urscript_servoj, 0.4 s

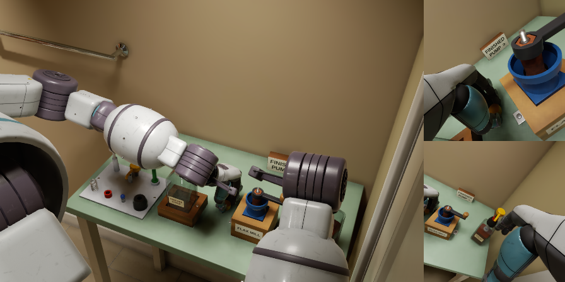R joints 4 48 29 131 53 -91 14, 484 -479 255, 0 0 -100, 100 0 0, 119, tips 21 -14 152, 30 130 154, 6 130 155. L joints 76 10 -95 94 26 -86 95, 619 -190 22, -1 0 -100, -100 -7 1, 17, tips 22 -40 153, 34 -78 154, 9 -78 154. Torso joints 540. Camera -100 -635 918, 65 44 -62, 57 -82 0
servoj([0.0781, 0.8430, 0.5031, 2.2818, 0.9307, -1.5867, 0.2469]) # right
rq_move(0) # right
set_thumb([0.021, -0.014, 0.152]) # right
set_index([0.030, 0.130, 0.154]) # right
set_middle([0.006, 0.130, 0.155]) # right
servoj([1.3313, 0.1706, -1.6536, 1.6476, 0.4504, -1.4946, 1.6580]) # left
rq_move(218) # left
set_thumb([0.022, -0.040, 0.153]) # left
set_index([0.034, -0.078, 0.154]) # left
set_middle([0.009, -0.078, 0.154]) # left
set_torso([0.540])

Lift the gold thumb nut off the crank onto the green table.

rq_move(211) # left
set_thumb([0.022, -0.038, 0.153]) # left
set_index([0.034, -0.080, 0.154]) # left
set_middle([0.009, -0.079, 0.154]) # left
